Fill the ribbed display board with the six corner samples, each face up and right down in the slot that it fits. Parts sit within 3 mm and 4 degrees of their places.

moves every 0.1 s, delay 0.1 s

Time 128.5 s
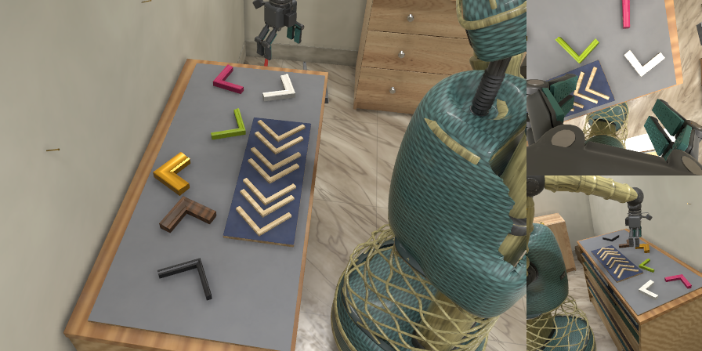C547 R512706570501600500571499570112e625610580

hold
B499500504
B498500515
B495500529
R499500498 B493500543
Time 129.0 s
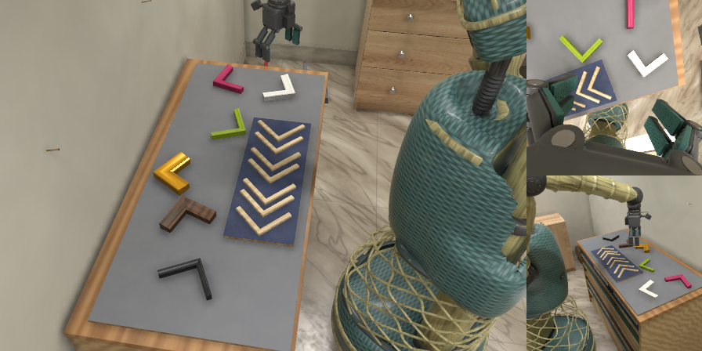C547 R509706566501600500569500572112e623610579

B491500556
R499500498 B489499565
B488499570
B488499572
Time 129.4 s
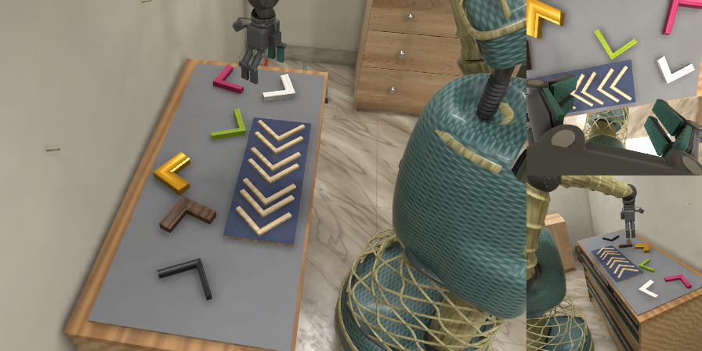C547 R498706539501600500556499583112e609610573

B488499572
B489499568
B490499562
B491499552
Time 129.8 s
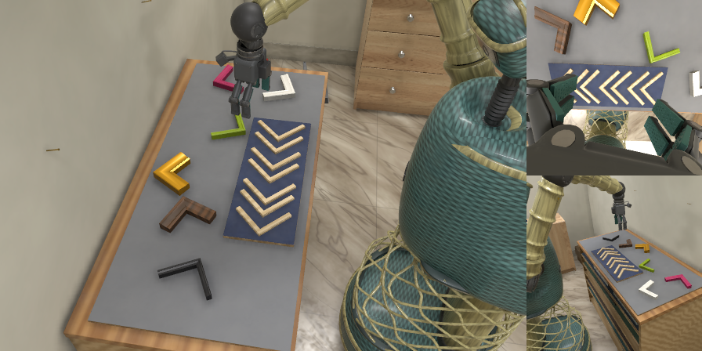C547 R492706505501600501537499593112e593610561

B493500540
R500499501 B495500526
B498500512
R500500502
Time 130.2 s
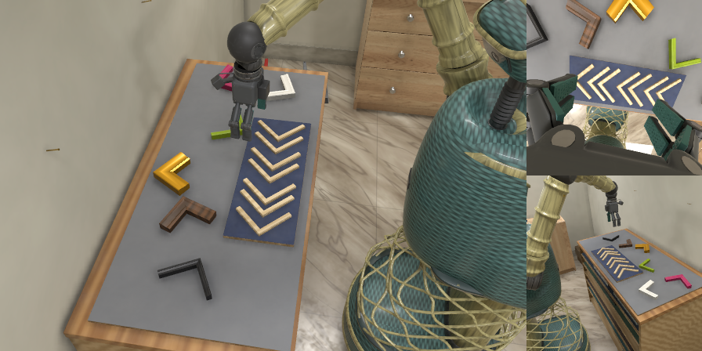C547 R491706488501600501527499596112e585610552

hold
hold
hold
R502503509500498500460
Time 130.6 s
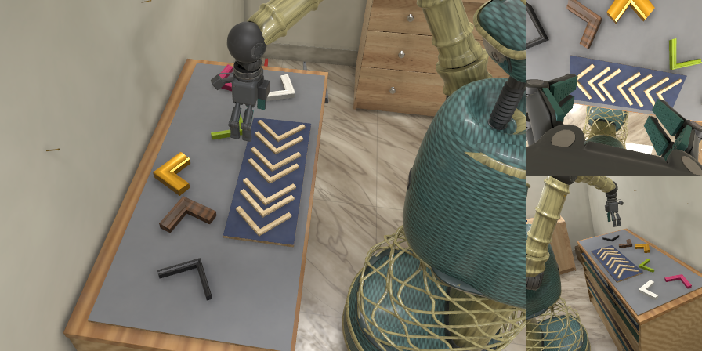C547 R491706488501600500527499596112e584610553

R505506521500495500460
R509510536500487500460
R512513548500478500460e509512550
R513516554500474500479e510517558
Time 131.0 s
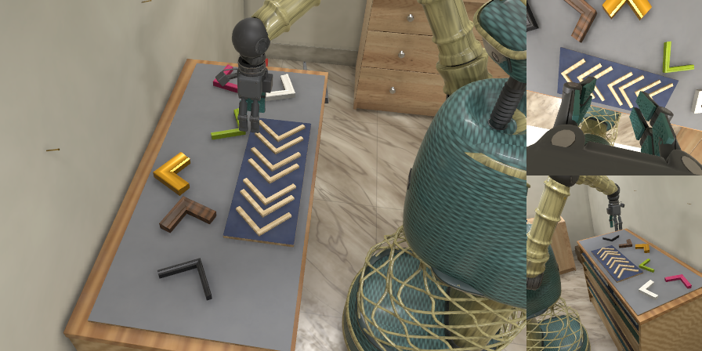C547 R494709499501600501513499599065e586611560

R513516555500473500500e512520558
R514516553501472500500e514522556
R514516554501472500500e515524554
R513516555501472500500e518526552
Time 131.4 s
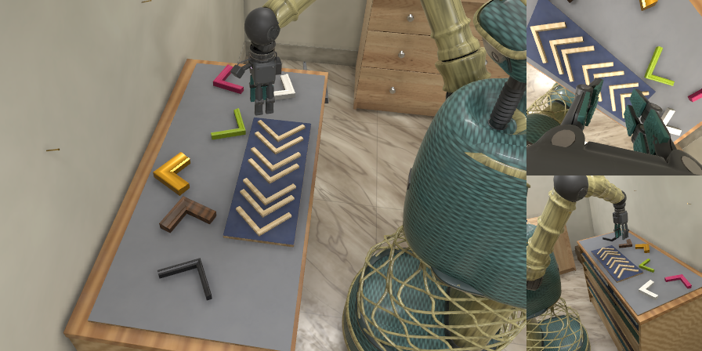C547 R500716523500600500471500596048e592620586

R513516555501472500500e520528550
R514516554501472499500e521529548
R514515554501473499500e523530546
R514516554501473500500e525532543
